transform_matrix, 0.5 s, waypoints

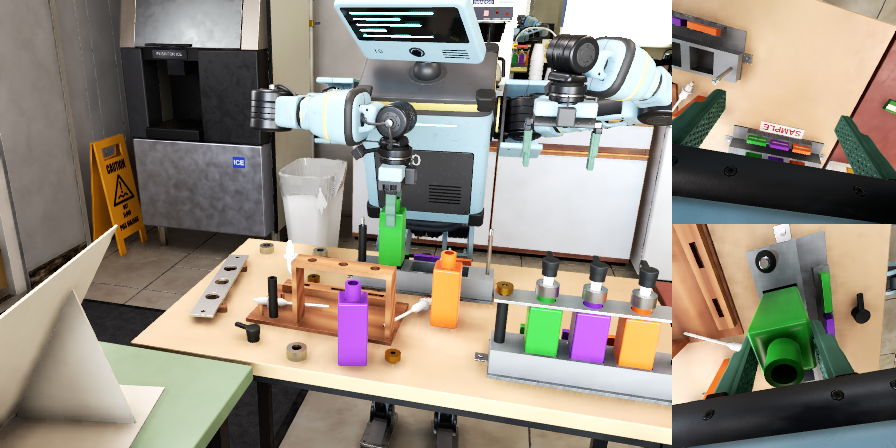R 476 -21 160, 0 0 -100, -100 2 0, 50. L 441 300 292, 0 0 -100, 0 100 0, 110. Base. Camera 1664 152 576, -91 -23 -34, -24 97 0
right matrix: -0.022 -1.000 -0.003 0.476 -1.000 0.022 0.001 -0.021 -0.001 0.003 -1.000 0.160; gripper: 0.050
left matrix: -1.000 -0.002 -0.005 0.441 -0.002 1.000 -0.001 0.300 0.005 -0.001 -1.000 0.292; gripper: 0.110
base: 0.000 0.000 0.000

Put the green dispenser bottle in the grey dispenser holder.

right matrix: -0.020 -1.000 -0.003 0.476 -1.000 0.020 0.001 -0.022 -0.001 0.003 -1.000 0.146; gripper: 0.046
